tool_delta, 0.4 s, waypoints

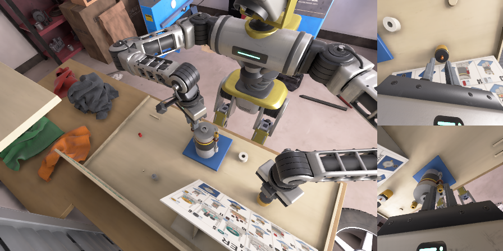R -47 548 369, 0 100 0, -59 0 81, 22. L 182 629 150, 0 100 0, 54 0 -84, 25. Base. Camera 1586, -9 83 54, 99 11 0

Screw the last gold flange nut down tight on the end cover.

R500500500500500500478 B500500500
